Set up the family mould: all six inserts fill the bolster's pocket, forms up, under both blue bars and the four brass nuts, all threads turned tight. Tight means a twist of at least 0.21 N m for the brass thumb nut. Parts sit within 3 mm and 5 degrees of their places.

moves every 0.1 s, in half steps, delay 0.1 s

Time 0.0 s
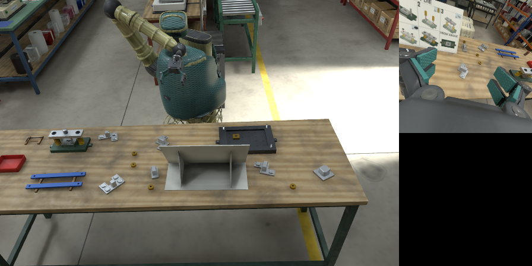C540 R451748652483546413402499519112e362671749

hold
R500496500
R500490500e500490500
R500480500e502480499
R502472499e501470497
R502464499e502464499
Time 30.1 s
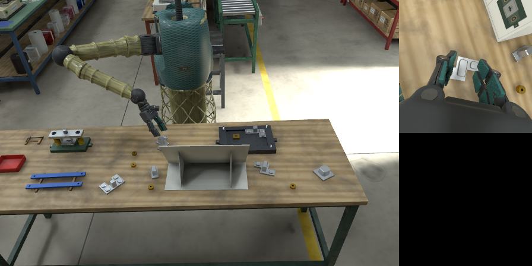C540 R432798608545584471445500416048e302704665

hold
hold
R510516493500496500500
R518532488500494500500
R517542489500494500500
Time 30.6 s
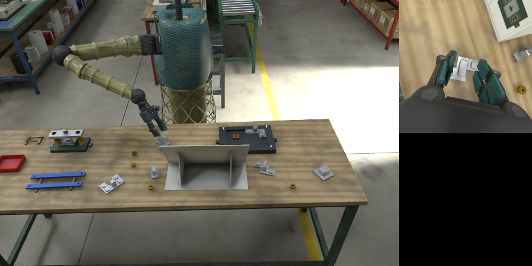C540 R432799608545585471446500416048e303704664

R508544495500494500500
R502538499
R500528500
R501514502
hold
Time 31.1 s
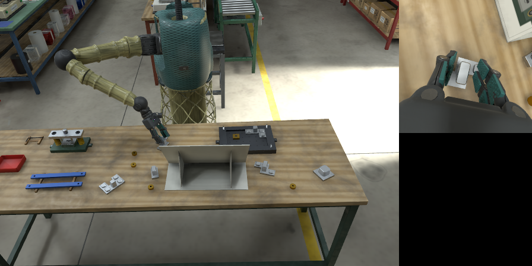C540 R434810606546585473449500414048e306707658

hold
R500498500500500500460
R502500499500500500460
R502500499500500500460
R500500500500500500476
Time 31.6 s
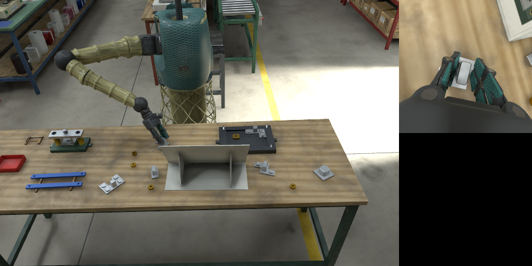C540 R435810606546585473449500414023e307707658

hold
hold
R501476502
R506448501
R523420499496498505500e507460500
R547406498492496510500
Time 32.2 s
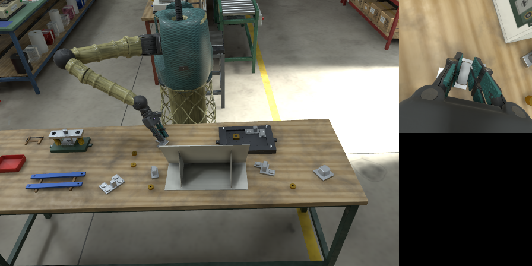C540 R435803606546585473449500414024e307703659

R577416498488498518500
R600434497484498523500
R613450494479498523500
R614458495475496521500e630460411
R616464499478496517500e630478418
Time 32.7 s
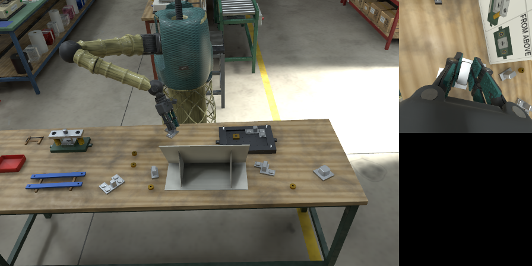C540 R455786605533587463453482414024e327687644

R619470497482494512500e632476429
R623478494487490506500
R625480498491486501500
R623484499496484498500
R623486499498484497500e600500466
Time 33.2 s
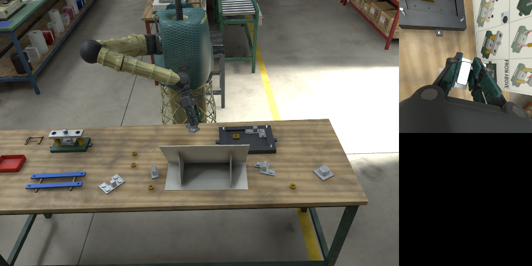C540 R487779604528584453462464415024e362681626

R624490496498484497500
R624492496498484497500
R624494496500482496500
R622498497501482494500
R622502497510482493500e582534480
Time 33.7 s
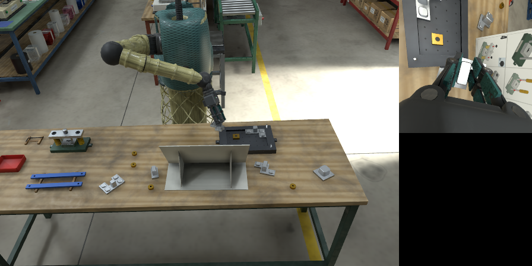C540 R525777603537583458475465410024e395682617

R622506497520480490500e573544481
R621512496527478490500e566556481
R622516497531478489500e568574480
R619524497531480489500e571592480
R614536495527482490500e576604484
